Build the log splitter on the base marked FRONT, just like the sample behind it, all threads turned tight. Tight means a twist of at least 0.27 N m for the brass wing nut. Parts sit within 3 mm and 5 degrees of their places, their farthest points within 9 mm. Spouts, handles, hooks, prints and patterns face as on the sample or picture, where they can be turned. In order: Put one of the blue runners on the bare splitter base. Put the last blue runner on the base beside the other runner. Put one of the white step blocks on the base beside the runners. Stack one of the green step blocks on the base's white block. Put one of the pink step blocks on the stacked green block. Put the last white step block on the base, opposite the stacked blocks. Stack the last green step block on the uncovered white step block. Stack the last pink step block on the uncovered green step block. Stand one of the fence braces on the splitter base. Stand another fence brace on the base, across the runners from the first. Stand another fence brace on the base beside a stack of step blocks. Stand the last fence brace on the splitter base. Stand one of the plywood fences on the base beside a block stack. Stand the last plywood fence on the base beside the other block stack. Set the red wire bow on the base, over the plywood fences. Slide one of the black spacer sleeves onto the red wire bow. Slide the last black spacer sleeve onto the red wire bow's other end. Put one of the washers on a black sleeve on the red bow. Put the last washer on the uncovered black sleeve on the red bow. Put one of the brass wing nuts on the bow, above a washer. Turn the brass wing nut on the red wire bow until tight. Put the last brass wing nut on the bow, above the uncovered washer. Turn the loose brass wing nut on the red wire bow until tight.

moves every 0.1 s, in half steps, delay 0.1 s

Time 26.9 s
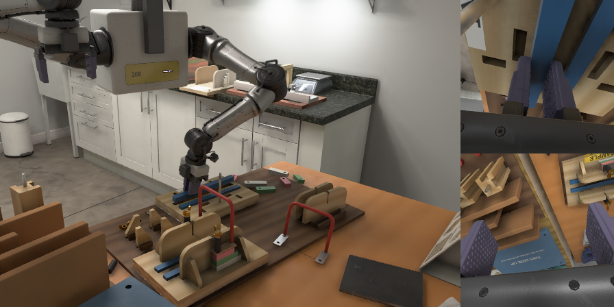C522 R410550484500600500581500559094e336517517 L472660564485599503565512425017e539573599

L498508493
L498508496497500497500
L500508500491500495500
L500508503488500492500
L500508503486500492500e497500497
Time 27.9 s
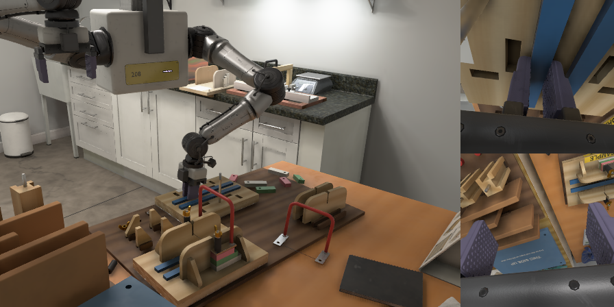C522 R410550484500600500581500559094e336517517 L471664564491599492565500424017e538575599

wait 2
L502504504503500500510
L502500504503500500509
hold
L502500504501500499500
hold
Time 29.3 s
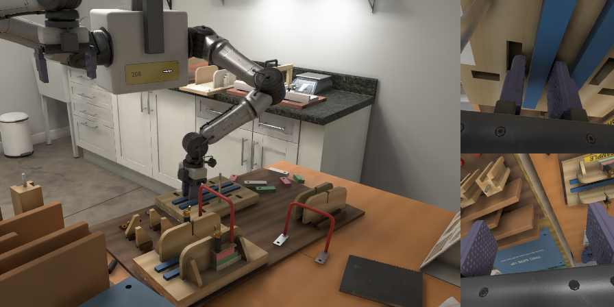C522 R410550484500600500581500559094e336517517 L472664564491599493565501424026e538574599

L501422499
L501404501e520428496
L506392505500502500500
L516394512499506501515
L542416531499514504500
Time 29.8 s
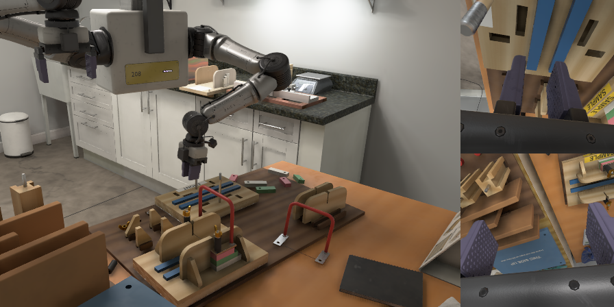C522 R410550484500600500581500559094e336517517 L473640565491599492564500423026e545556600

L567446549497522506500
L584480559496526507500
L588508563495528509500e566486608
L589526566496530510500e556494610
L587532565496530510500e549508617
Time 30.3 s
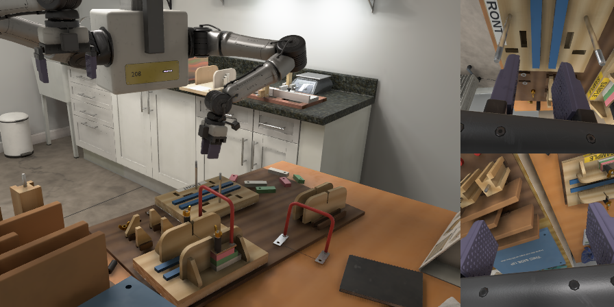C522 R410550484500600500581500559094e336517517 L492632579483598491546500411041e562549625

L587532565497528509500e541524626
L587534565497528509500e533534635
L587536565497528509500e520524620
L586542564497528509500e511522609
L581548559497528509500e502528592
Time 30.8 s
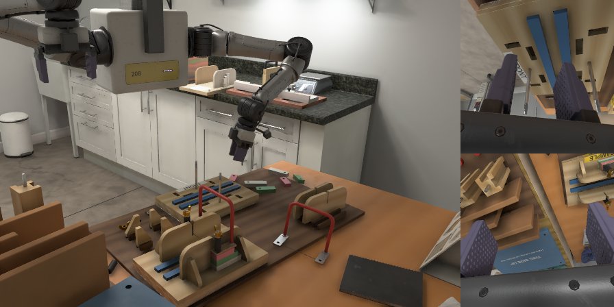C522 R410550485500600500581500559094e336517517 L515641596472596494522501402041e569555658

L574560555499526507500e498526567
L560576545500522506500e497526530
L545584531499516504500e496530504
L525572518
L510552510500504500500
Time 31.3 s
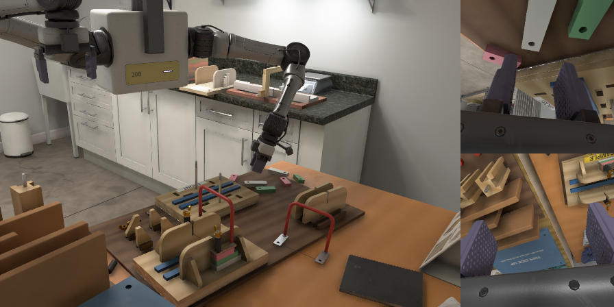C522 R410550484500600500581500559094e336517517 L531660608466594499503500400041e568563666

L503528503
hold
hold
hold
hold
hold
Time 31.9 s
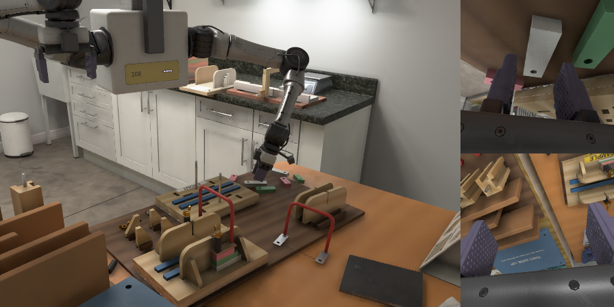C522 R410550484500600500581500559094e336517517 L532665609466594500502500400041e568565665

L500486500
L499478499
L500494500
L499516501
L499518501
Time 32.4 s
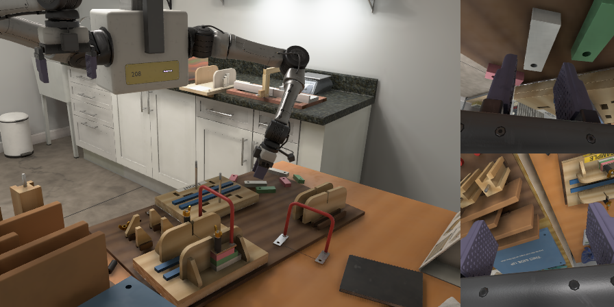C522 R410550484500600500581500559094e336517517 L532664609466594500502500400041e568565665

hold
L501500499
hold
L499502499
L500514500
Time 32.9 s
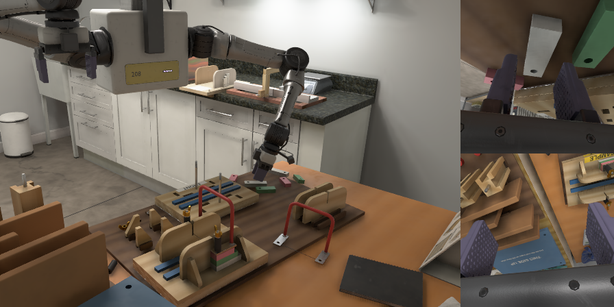C522 R410550484500600500581500559094e336517517 L532665608466594500502500400041e568565665

L500526500
L499530501
L500528500
L500516500
hold
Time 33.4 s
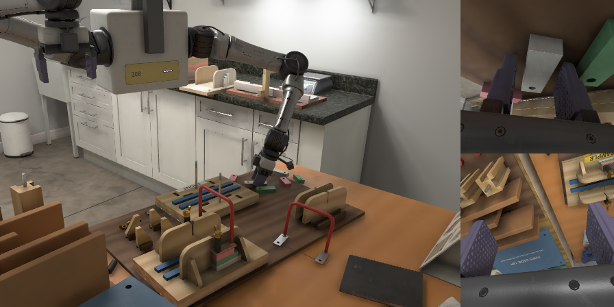C522 R410550484500600500581500559094e336517517 L532671609466594500502500400041e567569662

hold
L500500500500498500460
hold
L500500500500500500500
hold
hold
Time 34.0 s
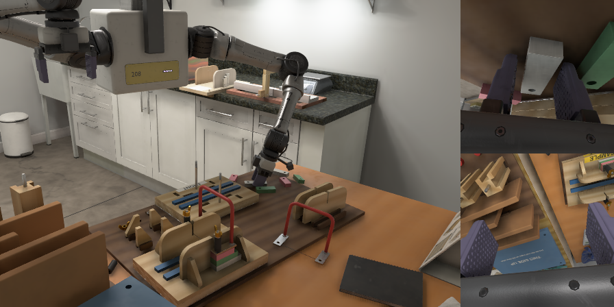C522 R410550484500600500581500559094e336517517 L532671609466594499503500400033e567569663

hold
hold
hold
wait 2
L499480499
L496456493500498500500e504486523
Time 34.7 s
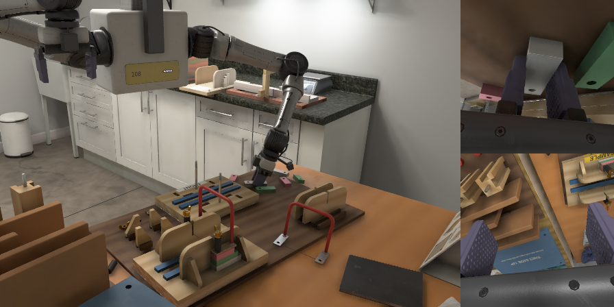C522 R410550484500600500581500559094e336517517 L532671609466594499502500400024e567569663

L489432479500490500500
L476420464500484500500
L467416445501478499500
L460422435503472500500
L455428428503468500500
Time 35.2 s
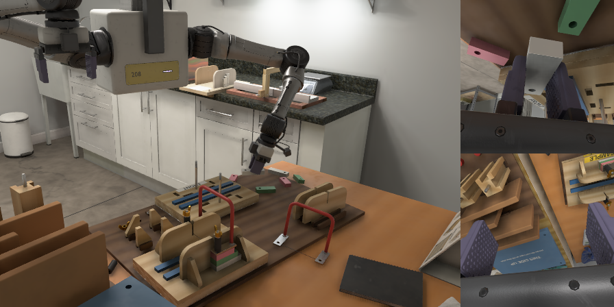C522 R410550484500600500581500559094e336517517 L526652599467594495516501401024e568562663

L452434422501468499500e499482439
L451436421501466499500e498478432
L451438421503466500500
L451440421503466500500
L451448421503466500500
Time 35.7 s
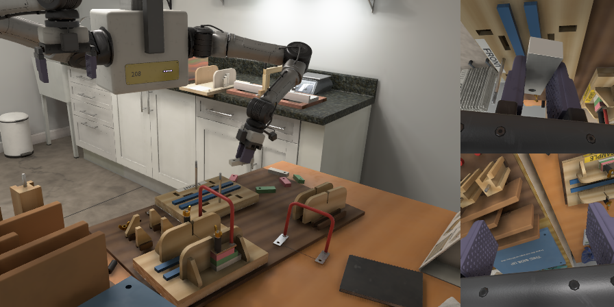C522 R410550484500600500581500559094e336517517 L513634579471595488545503411024e567557645

L452470425501466501500
L460496435500470500500e479504431
L475520460500482500500
L488530481500492500500
L497524497
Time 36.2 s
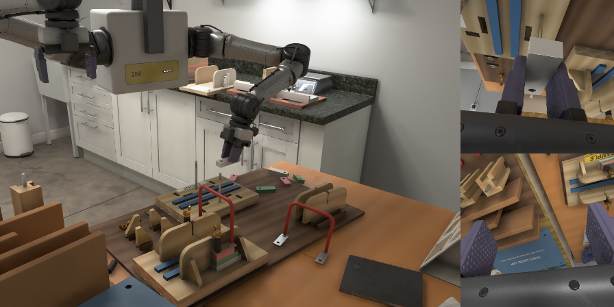C522 R410550484500600500581500559094e336517517 L503631563474595483565504424024e563559630

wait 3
L500500500
hold
L500502500
L499506499
L499510499
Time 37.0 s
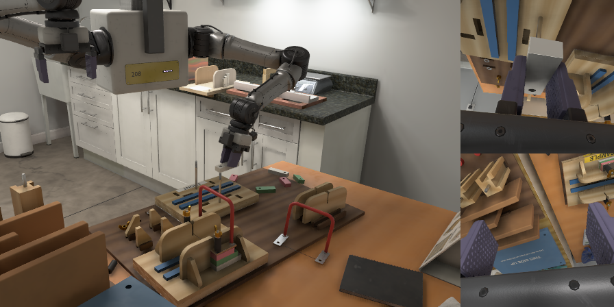C522 R410550484500600500581500559094e336517517 L503634563474595483565504424024e563560630

L500512500
L501512499
L501512499
L499512499
L500512500
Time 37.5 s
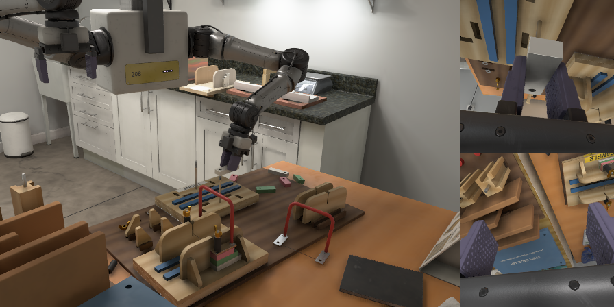C522 R410550484500600500581500559094e336517517 L503637562474595483565504424024e562562630

L501510499
L501510499
L501512499
L501512499
L501510499
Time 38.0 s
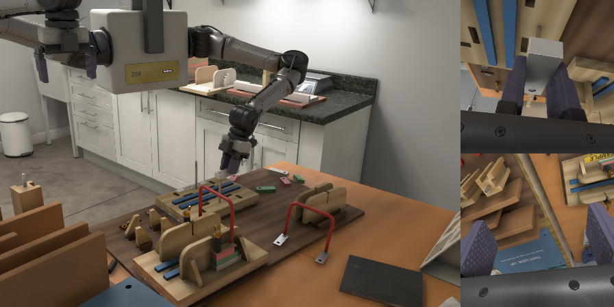C522 R410550485500600500581500559094e336517517 L503640562474595483565504424024e562564629

L501510499
L501510499
hold
hold
hold
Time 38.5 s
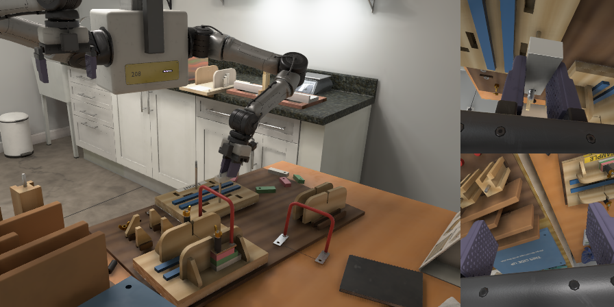C522 R410550485500600500581500559094e336517517 L503642562474595483565504424024e561565629

L500508500494500500500
L500518500490500502500
L501532501492498500500
L501542501
L500550500499500501500e491524495
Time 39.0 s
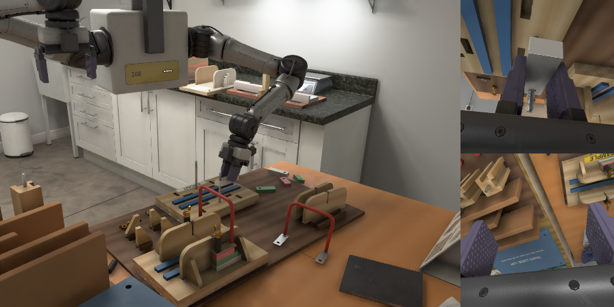C522 R410550485500600500581500559094e336517517 L503649563474594478566500425024e561570631

L500554500
L500554500
L500548500
L500534500
L500522500
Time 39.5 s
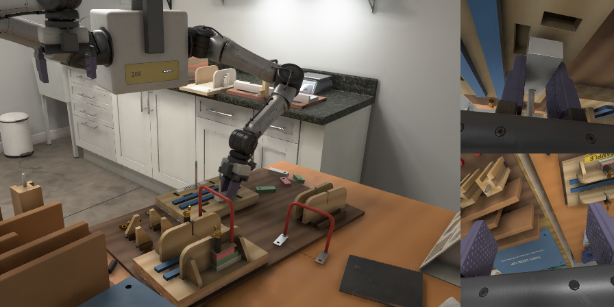C522 R410550484500600500581500559094e336517517 L503662563473594478566501424024e558577629

L500510500
L500504500
hold
hold
L500500500
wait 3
L500500500500500500510
L500500500500500500509
hold
hold
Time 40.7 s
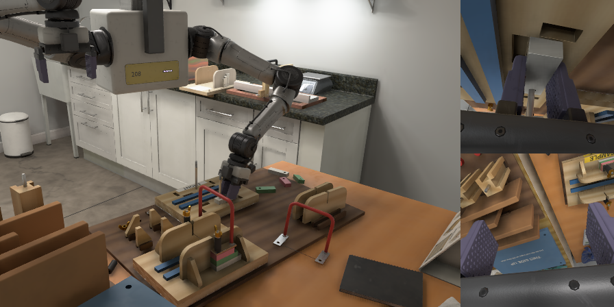C522 R410550484500600500581500559094e336517517 L503663563474594478566500424031e558578629

hold
hold
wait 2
L500482500
L502462504500502500500
L519446518500508500500
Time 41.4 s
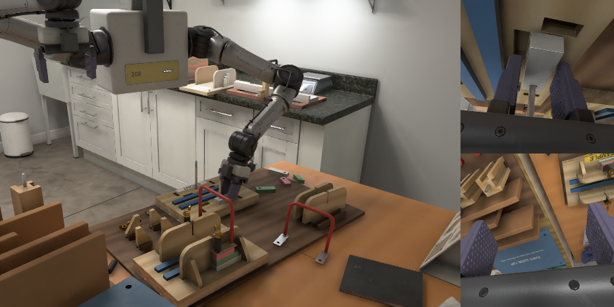C522 R410550484500600500581500559094e336517517 L503659563473594478565500424033e559576630

L539444534500516500508
L561466552500526500500
L573494563500532500500
L576516568500534500500e521476563
L576524568501534499500e515486560
